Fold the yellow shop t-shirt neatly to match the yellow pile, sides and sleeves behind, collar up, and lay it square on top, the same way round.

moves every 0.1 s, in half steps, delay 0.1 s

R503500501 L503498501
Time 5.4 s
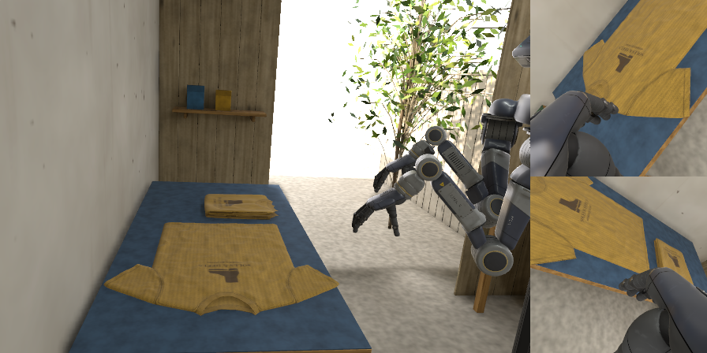C514 R621598614500600500403500523096t515488623i521606624m504606625r487607622l472604602e689599574 L590610545500600500597500477096t515512623i521394624m504394625r487393622l472396602e665614521

B502499501
B507497503
B514493507
R498500504 B521490510
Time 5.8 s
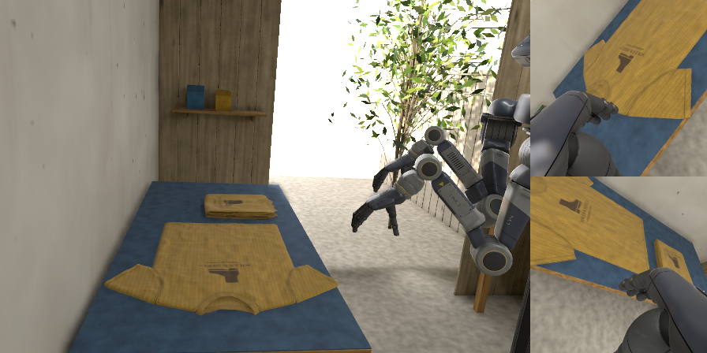C514 R620598614500600500403500523096t515488623i521606624m504606625r487607622l472604602e688599575 L589609545500600500597500477096t515512623i521394624m504394625r487393622l472396602e664614522

B528487513
B534484515
B540482518
B545480521
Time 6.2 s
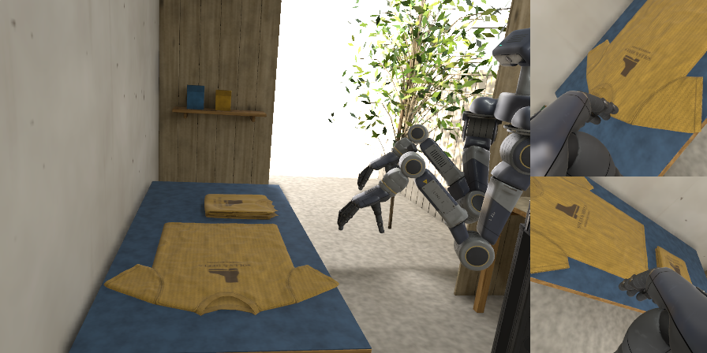C514 R606598619500600500402500518096t515488623i521606624m504606625r487607622l472604602e677599582 L578610549500600500598500482096t515512623i521394624m504394625r487393622l472396602e655614528

B549478523
B552477525
B555476526
B557474527
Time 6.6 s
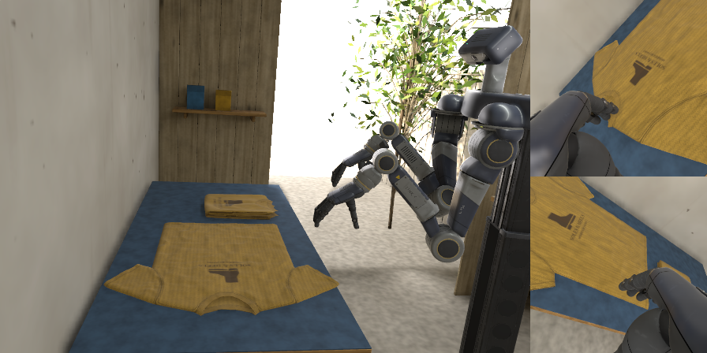C514 R582598626500600500401500511096t515488623i521606624m504606625r487607622l472604602e657599593 L559610554500600500599500489096t515512623i521394624m504394625r487393622l472396602e639614538

B558474527
B559474527
B559474527
B557474527
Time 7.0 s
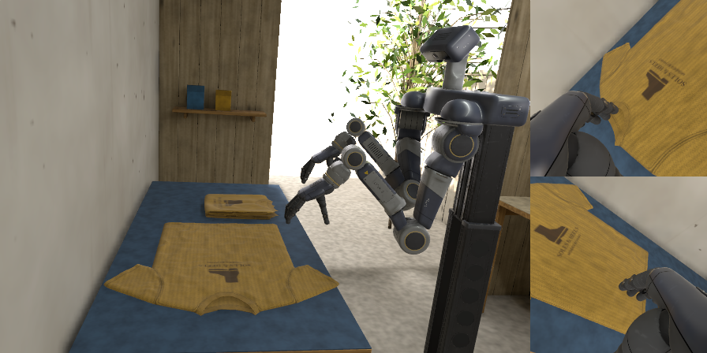C514 R554598631500600500400500503096t515488623i521606624m504606625r487607622l472604602e632599605 L537610558500600500600500497096t515512623i521394624m504394625r487393622l472396602e618614549

B555475526
B552477524
B548479522
B544480521
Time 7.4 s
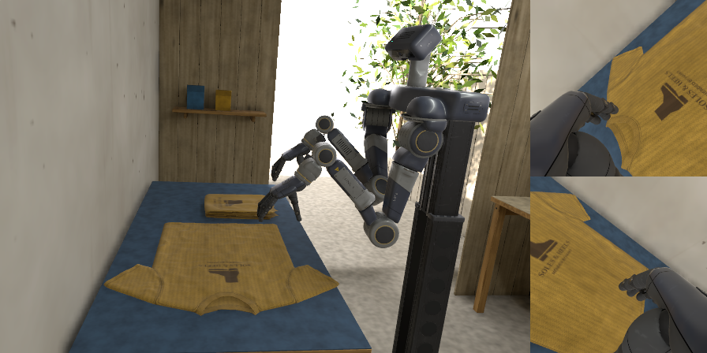C514 R527598635500600500400500495096t515488623i521606624m504606625r487607622l472604602e607599615 L517610560500600500600500505096t515512623i521394624m504394625r487393622l472396602e598614557

B539482519
B533485516
B527488512
B520490509
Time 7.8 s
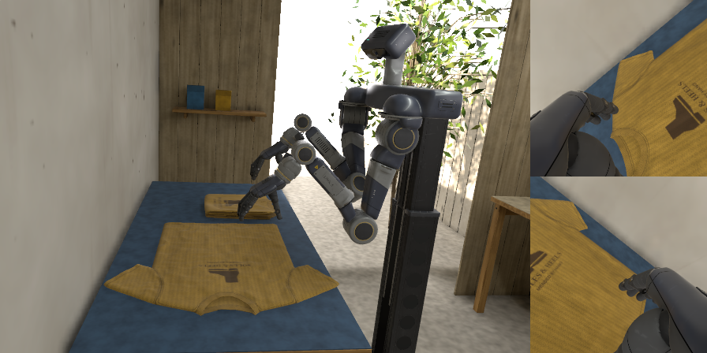C514 R509598635500600500401500489096t515488623i521606624m504606625r487607622l472604602e588599620 L503610560500600500599500511096t515512623i521394624m504394625r487393622l472396602e583614562

B513493506
B507497503
hold
hold
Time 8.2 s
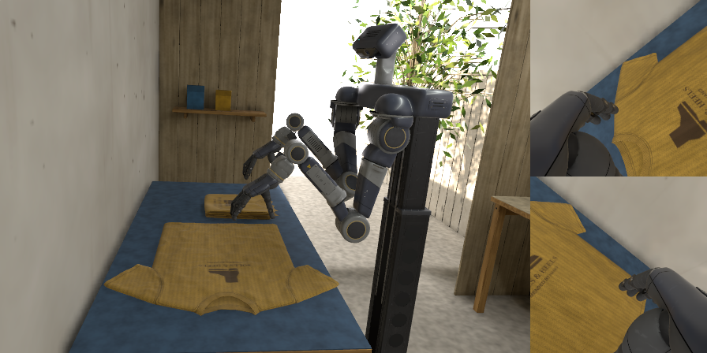C514 R504598635500600500401500488096t515488623i521606624m504606625r487607622l472604602e582599622 L498610560500600500599500512096t515512623i521394624m504394625r487393622l472396602e577614564

L502500499
hold
hold
hold
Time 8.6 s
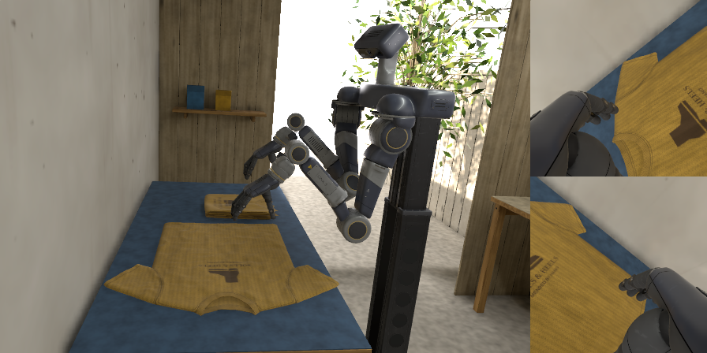C514 R504598635500600500401500488096t515488623i521606624m504606625r487607622l472604602e582599622 L499610559500600500599500512096t515512623i521394624m504394625r487393622l472396602e577614564

hold
hold
R503500501 L503500501
R503510501e497510499 L503508501e500510500
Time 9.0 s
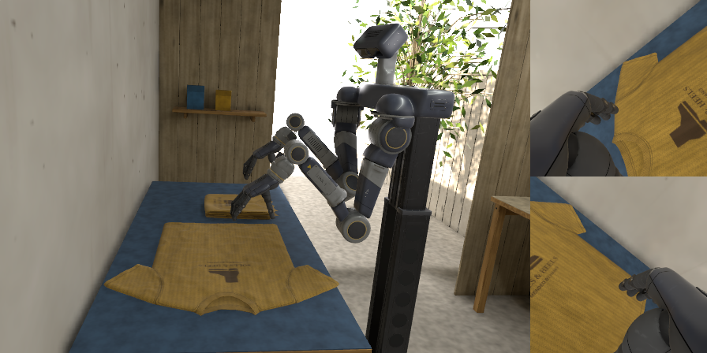C514 R504598635500600500401500488096t515488623i521606624m504606625r487607622l472604602e581599622 L499610560500600500599500512096t515512623i521394624m504394625r487393622l472396602e577614564

R501524502e497524499 L501524502e497524499
R501538502e500536500 L501538502e500536500
R501548502e504546507 L501548502e506542501
R503550501e505548508 L503548501e507542500
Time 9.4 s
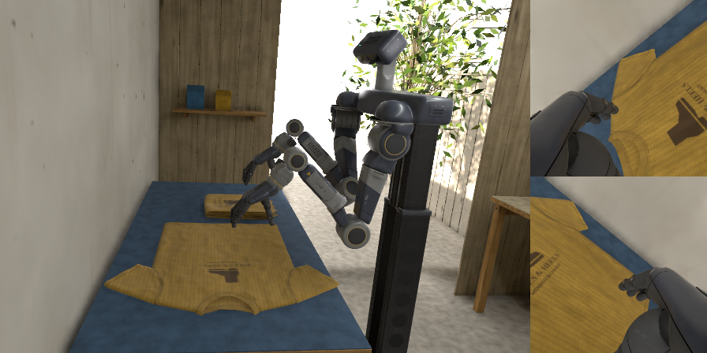C514 R504605635500600500401500488096t515488623i521606624m504606625r487607622l472604602e582604622 L498617560500600500599500512096t515512623i521394624m504394625r487393622l472396602e578619564

R504542502e501542502 L504540502e502540499
R504538502e499538498 L502538503e498540501
R501538502e496538498 L501538502e498540501
R501538502e497538499 L503538501e497540499
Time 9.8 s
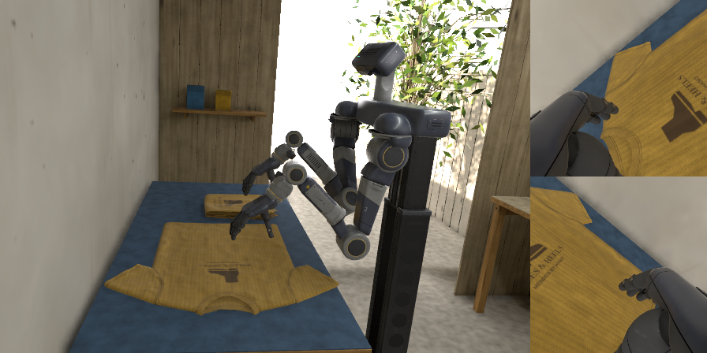C514 R504615635500600500401500488096t515488623i521606624m504606625r487607622l472604602e583614623 L499627560500600500599500512096t515512623i521394624m504394625r487393622l472396602e579629564

R501536502e496538498 L503536501e497540499
R503532501e494534494 L501532502e492538498
R503520501e491524489 L501520502e487530499
hold
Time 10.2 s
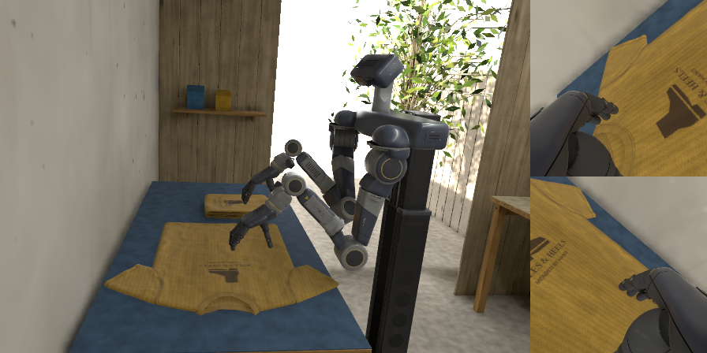C514 R504623635500600500401500487096t515488623i521606624m504606625r487607622l472604602e582623623 L499635560500600500599500512096t515512623i521394624m504394625r487393622l472396602e578638564

hold
hold
hold
hold
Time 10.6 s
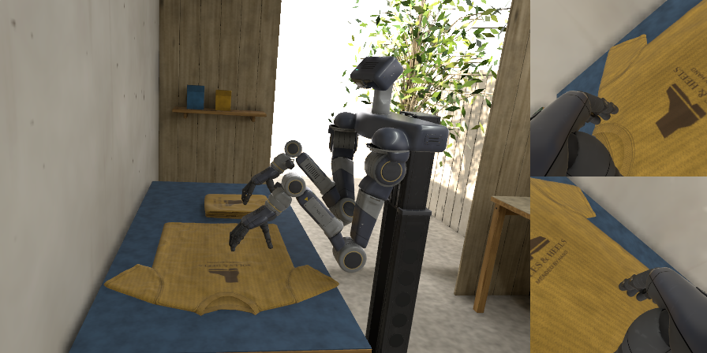C514 R504623635500600500401500488096t515488623i521606624m504606625r487607622l472604602e581624622 L499635560500600500599500512096t515512623i521394624m504394625r487393622l472396602e577639564

R491500508t500506501i500494501m500493500r500493500l500495503 L495500496t500494501i500506501m500507500r500507500l500505503
R480500517t500512501i500488501m500488500r500488500l500491505 L487500491t500489501i500512501m500512500r500512500l500509505
R468502525t500512501i500486501m500488500r500488500l501491504 L477500486t500488501i500514501m500512500r500512500l501509504
R456504532t500512500i500489500m500488500r500488500l501490504 L470500483t500488500i500511500m500512500r500512500l501510504
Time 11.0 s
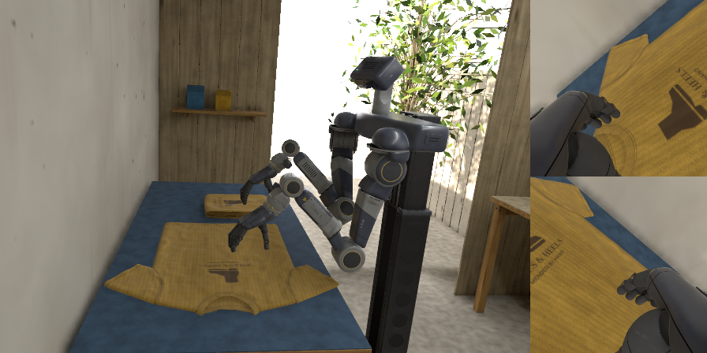C514 R501623637500600500401500488084t515497624i521596626m504597625r488597622l472598606e579623621 L496635558500600500599500512085t515503624i521404626m504403625r487403622l472402606e576639564

R447504540t500505500i500499500m500499500r500494500l500495502 L466502479t500495500i500501500m500501500r500506500l500505502
R442506546t500517500i500493500m500496500r500495500l500495502 L461504475t500484500i500507500m500504500r500505500l500505502
R440510547t500503500i500499500m500499500 L458504475t500497500i500501500m500501500r500503500
R441512545t501514500i500492500m500494500 L461506475t501486500i500507500m500506500
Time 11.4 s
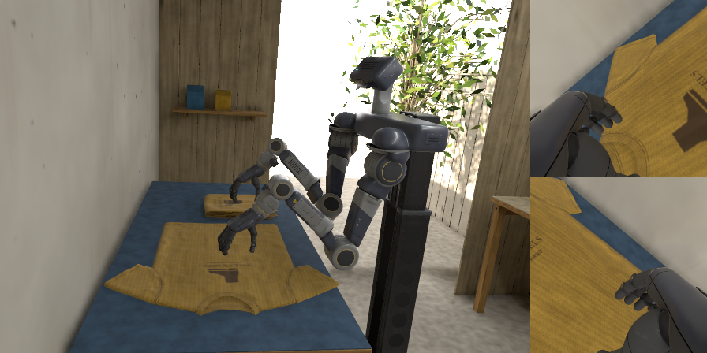C514 R488625646501600500401501488063t515511625i521587626m504590625r488588622l472590609e566620621 L488636553501600500599499512063t515490625i521413626m504410625r488412622l472410609e570637562

R444512542t500495500i500500499m500497500e446482508 L463506476t500504500i500500499m500503500
R446514541e450482510 L465508477
R446518541i500503500e451488517 L463510479i500498500
R447520540e456490521 L464512480
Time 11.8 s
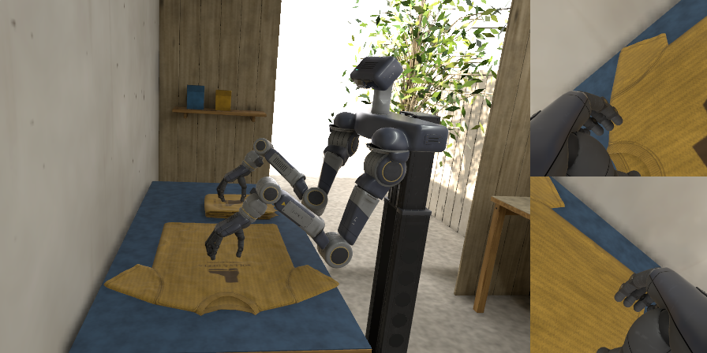C514 R475628656501600500401501487062t515509625i521586625m504587625r488587622l473588609e554617623 L479638547501600500599499512062t515491625i521414625m504413625r488413622l473412609e564634560

R448520538 L466510479
R450522536 L467512481
R450524536 L468514483
R451524535 L469514481
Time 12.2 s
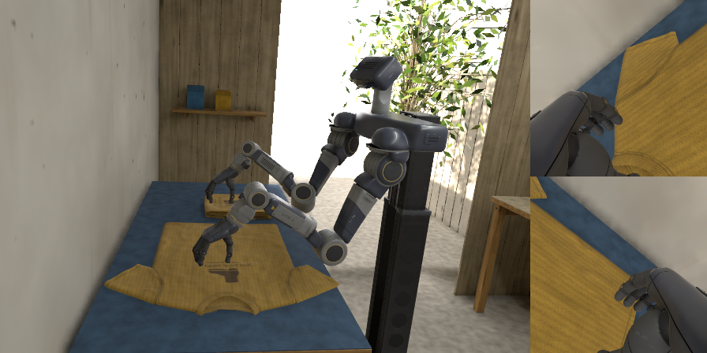C514 R463633664501600500401501488064t515507625i521587625m504587625r488587622l473588609e544614628 L470641543501600500599499512064t515492625i521414625m504413625r488413622l473412609e560632559

R453526534 L469516481
R454528532 L470516483
R455528530 L472518485
R457528529 L472518485
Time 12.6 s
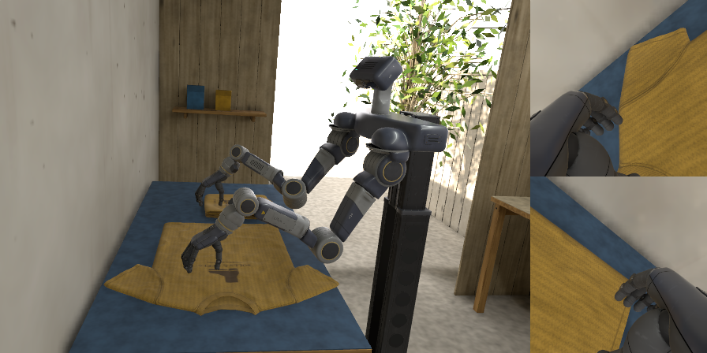C514 R451640671501600500401501488064t515507625i521587625m504587625r488587622l473588609e536613634 L463645539501600500599499512064t515492625i521414625m504413625r488413622l473412609e556629557

R459530528e471486525 L473520487
R459530528 L474520485
R460532527 L475522487
R461534525 L475524487
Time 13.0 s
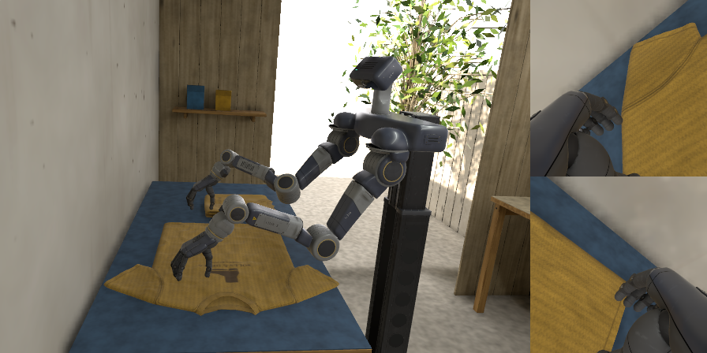C514 R441647678501600500401501488065t515507625i521587625m504587625r488587622l473588609e530610640 L456650535501600500599499512064t515492625i521414625m504413625r488413622l473412609e552627555

R463542523 L476532489
R466548524 L479538489
R471546518 L483538492
R478540514 L487534494
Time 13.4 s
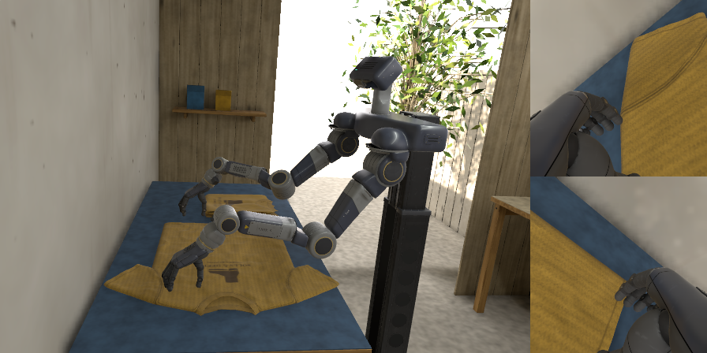C514 R433657683501600500401501488065t515507625i521587625m504587625r488587622l473588609e525608649 L451658533501600500599499512064t515492625i521414625m504413625r488413622l473412609e550624554

R485532510 L491526496
R491520508 L495518496
R498508504 L499508498
hold
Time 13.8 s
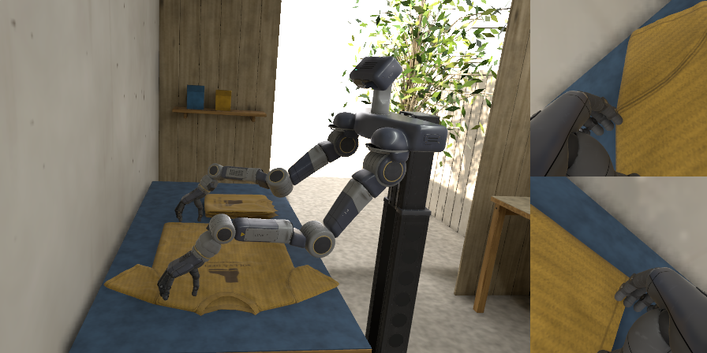C514 R429663685500600500401500488065t515507625i521587625m504587625r488587622l473588609e523608654 L449663532500600500599499512064t515492625i521414625m504413625r488413622l473412609e549623554

hold
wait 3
L503498501
L504496500
hold
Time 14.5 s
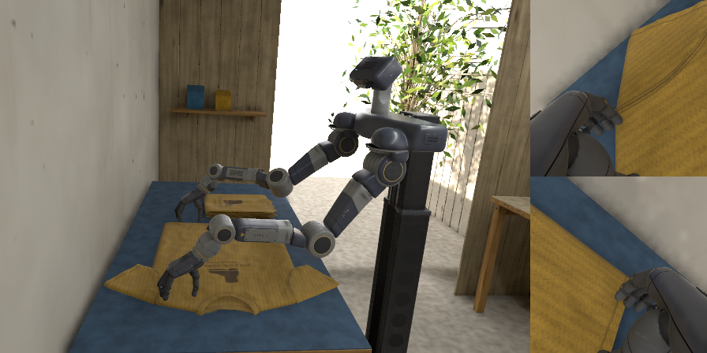C514 R429663685500600500401500488065t515507625i521587625m504587625r488587622l473588609e523608654 L449663532500600500599500512064t515492625i521414625m504413625r488413622l473412609e549623554

L503498501
hold
R503498501
R503502501 L503504501
R503510498 L501514502
R503516498 L501522502
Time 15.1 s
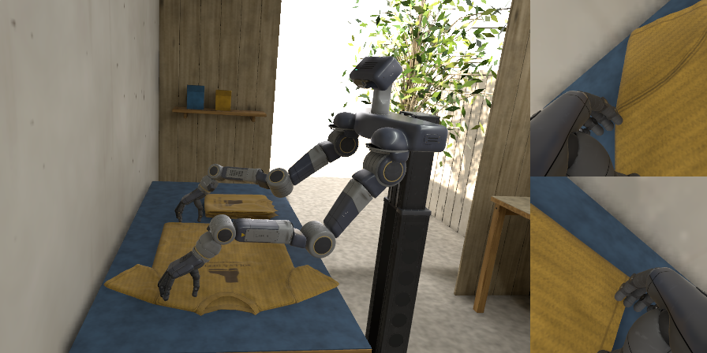C514 R429664685500600500401500488065t515507625i521587625m504587625r488587622l473588609e523608655 L449664532500600500599500512064t515492625i521414625m504413625r488413622l473412609e549624554

R502514499 L501524502
R502506499 L501520502498500501500
L501512502
R504500500 L503508501
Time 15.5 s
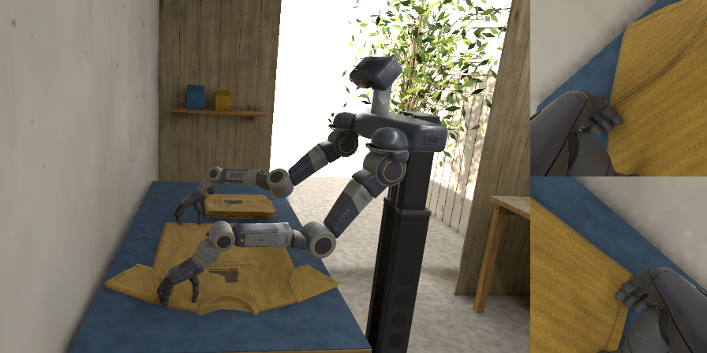C514 R429666684500600500401500488065t515507625i521587625m504587625r488587622l473588609e523609655 L448668532500600500599500512064t515493625i521414625m504414625r488413622l473412609e549624554

R503502501 L504510500
R500504500
hold
R502502499
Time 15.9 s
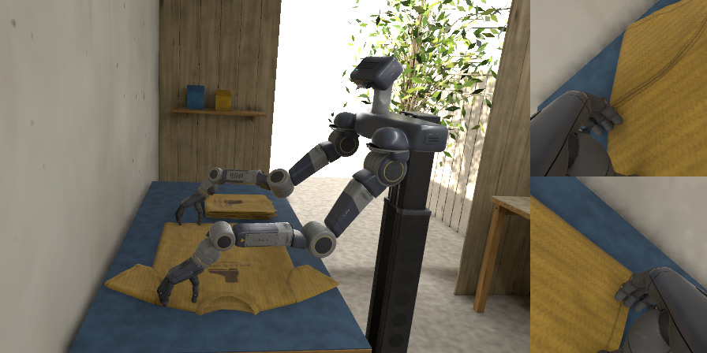C514 R429667684500600500401500488065t515507625i521587625m504587625r488587622l473588609e523609655 L448669532499600499599501512064t515493625i521414625m504414625r488413622l473412609e549624554

R502502499 Li500499500
R502502499 Lt501498500
hold
R502502499
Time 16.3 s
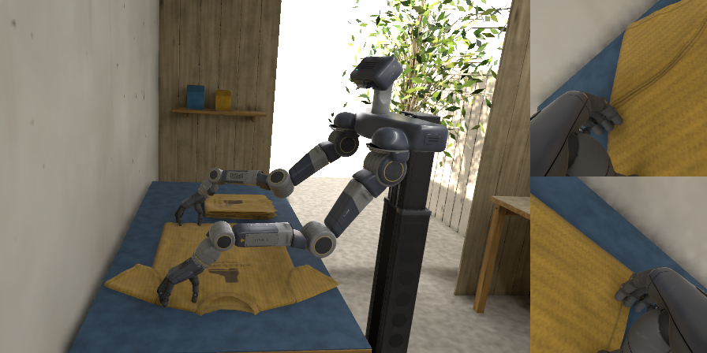C514 R429668684500600500401500488065t515507625i521587625m504587625r488587622l473588609e523609656 L448669532499600499599501512064t515493624i521414625m504414625r488413622l473412609e549624554

R502504499
hold
Li500499500
hold
Lt501498500
hold
R502502499 Lt501497500
R502504499m500499500
Li500498500
R502506499i500499500 Lm499499501
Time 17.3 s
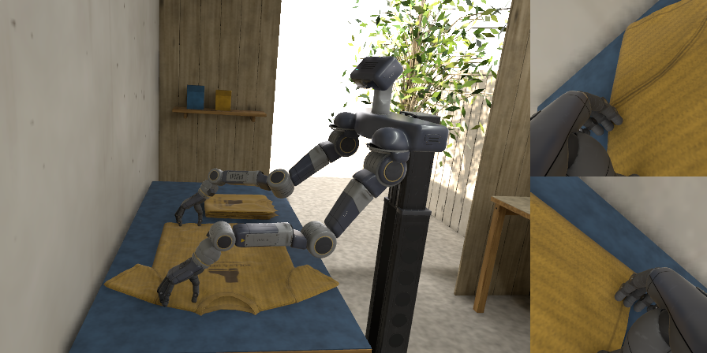C514 R429668684500600500401500488065t515507625i521587625m504586625r488587622l473588609e523609656 L448669532499600499599501512064t515493624i521414625m504414625r488413622l473412609e549624554

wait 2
Lm500499500
R503508501 Li501499500
hold
Rt500501500m500500501
Rt500501499
Rt500502499 Li500500499
Li500500499
Li499500500
R502508499499500498500m500501501
Li500500501
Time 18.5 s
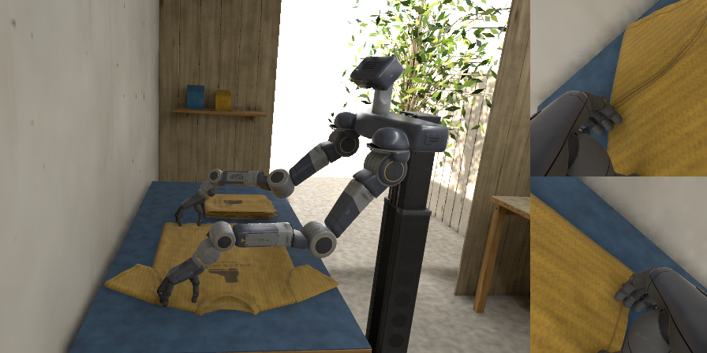C514 R429668684499600500401499488063t515507624i521586625m504585625r488587622l473588609e523609656 L448669532499600499599501512065t515493624i521413625m504413625r488413622l473412609e549624554

R504508500t500501501i500501500
Li500501500
Rm499502500
Rt500506500i500495500m500495500r500495500l500497500 Lt500493500i500505500m500505500r500505500l500503500
Rt500505500 Lt500494500
R503506501i500495500r500495500l500497500 Li500505500m500505500r500505500l500503500
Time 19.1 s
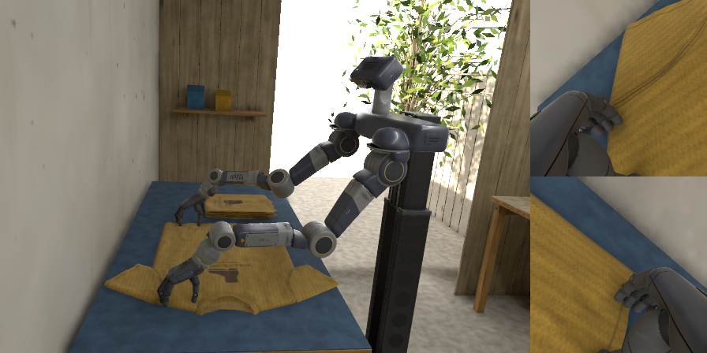C514 R429668684499600500401499488061t515509624i521584625m504584625r488585622l473586610e523609656 L448669532499600499599501512061t515492624i521415625m504415625r488416622l473414610e549624554

Rt500505500i500495500m500495500r500495500l500497500 Lt500495500i500505500m500505500r500505500l500503500
Ri500495500m500495500r500495500l500497500 Lt500495500i500505500m500505500r500505500l500503500
Rt500505500i500495500m500495500r500495500l500497499 Lt500495500i500505500m500505500r500505500l500503499
Ri500495500m500495500r500495500l500497500 Lt500495500i500505500m500505500r500505500l500503500
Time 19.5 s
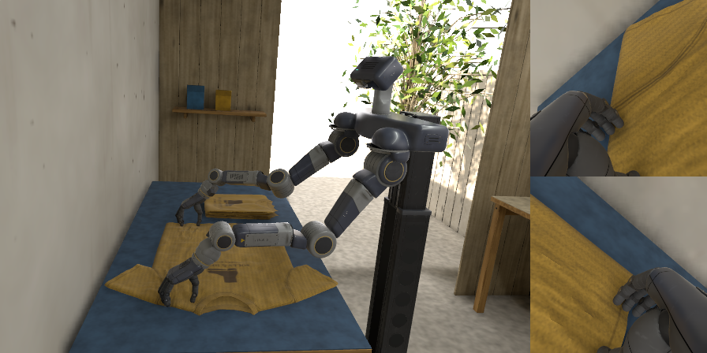C514 R429668684499600500401499488052t515512624i521579625m504579625r488578622l473582610e523609656 L448669532499600499599501512054t515489624i521420625m504421625r488422622l473418610e549624554

Rt500505500i500495500m500495500r500495500l500496500 Lt500495500i500505500m500505500r500505500l500504500
Rt500505500i500495500m500495500r500495500l500495500 Lt500495500i500505500m500505500r500505500l500505500
Rt500505500i500494500m500495500r500495500 Lt500495500i500505500m500505500r500505500
Rt500505500i500494500m500496500r500495500l500496500 Lt500494500i500505500m500505500r500505500l500504500
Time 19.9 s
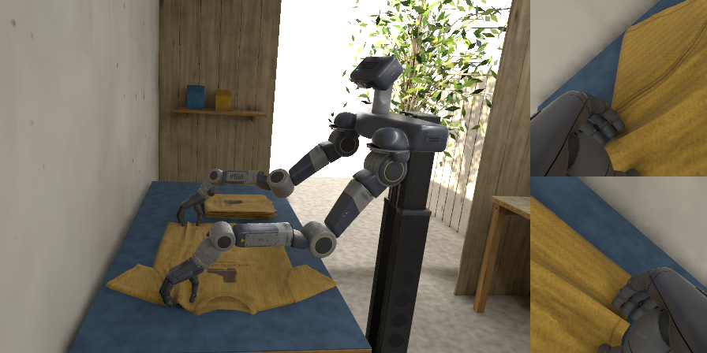C514 R429668684500600500401499488044t515515625i521574626m504573625r488572622l473577609e523609656 L448668532499600499599501512047t515487624i521424625m504426625r488429622l473423609e549624554

R502508499t500505500i500494500m500496500r500495500l500495500 Li500505500m500505500r500505500l500505500
Rt500506500i500494500m500496501r500495500l500495500 Lt501500500i500505500m500505500r500505500l500505500
Rt500506500i500494500m500496501r500495500l500495500 Li500505500m500505500r500505500l500505500
R504506500t500506500i500493500m500495500r500495500l500495500 Li500505500m500505500r500505500l500505500
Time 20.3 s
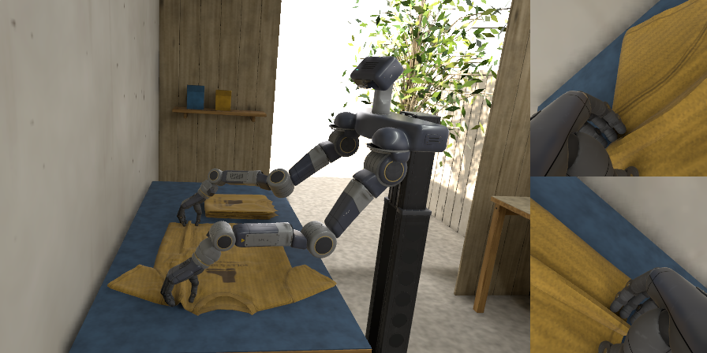C514 R429668684499600500401499488035t515518625i521568626m504568625r488566622l473571609e523609656 L448668532499600499599501512039t515485624i521429625m504432625r488435622l472429609e549624554

Rt500507500i500493500m500495500r500495500l500495500 L506512501i500505500m500505500r500505500l500505500
Rt500507500i500493500m500495500r500495500l500495500 L506512501i500505500m500505500r500505500l500505500
Rt500508499i500492499m500495500r500495500l500495500 Li500505500m500505500r500505500l500505500
Rt500508499i500492499m500495500r500494500l500495500 Li500505500m500506500r500505500l500505500
